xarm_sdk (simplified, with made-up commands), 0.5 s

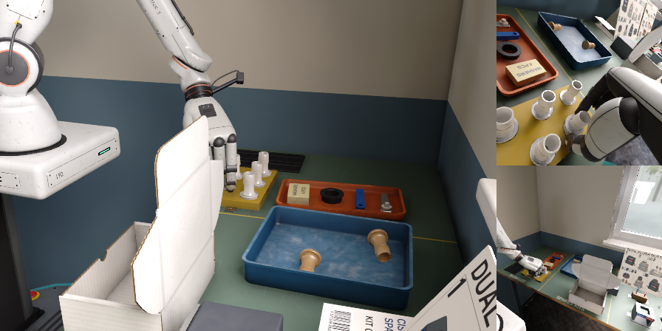R 483 151 40, 11 5 -99, 57 -82 2, 22, tips 21 35 176, 22 94 178, 9 64 89, -14 60 79, -31 59 72. Base. Camera 866 -813 478, -30 88 -36, 95 33 0
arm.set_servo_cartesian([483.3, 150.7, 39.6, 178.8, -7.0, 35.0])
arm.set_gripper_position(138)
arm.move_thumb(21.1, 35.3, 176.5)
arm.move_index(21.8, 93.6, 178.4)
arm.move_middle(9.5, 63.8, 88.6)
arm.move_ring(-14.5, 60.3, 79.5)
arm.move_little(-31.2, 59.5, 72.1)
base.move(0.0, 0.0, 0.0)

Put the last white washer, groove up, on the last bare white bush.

arm.set_servo_cartesian([483.1, 150.4, 37.8, 178.4, -6.9, 35.0])
arm.set_gripper_position(177)
arm.move_thumb(21.0, 30.3, 176.7)
arm.move_index(21.5, 96.8, 177.6)
arm.move_ring(-14.8, 60.4, 79.4)
arm.move_little(-30.4, 59.0, 72.5)
